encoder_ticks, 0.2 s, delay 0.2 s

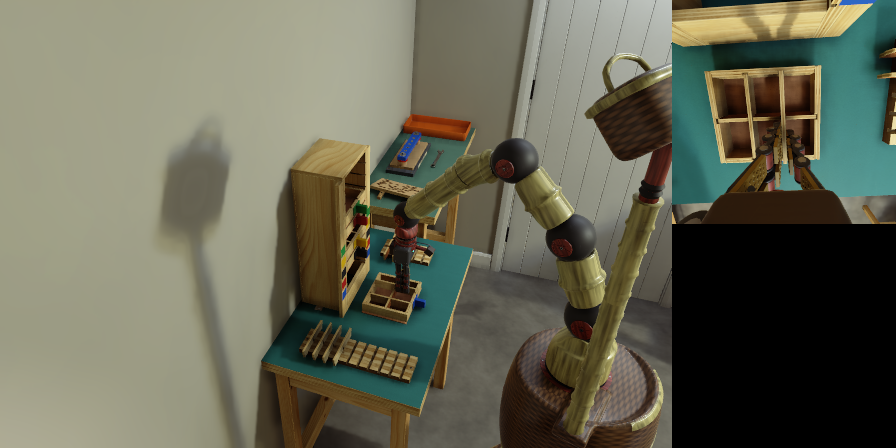R joints 3 25 13 101 0 41 -19, 601 -27 52, 0 0 -100, 27 -96 0, 5. Torso joints 68. Base. Camera -131 1192 1268, 53 -64 -56, -78 -62 -3
2081,2329,2195,3195,2053,2520,1833,5,68,0,0,2048

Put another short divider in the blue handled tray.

2080,2340,2201,3193,2051,2508,1834,0,68,0,0,2048
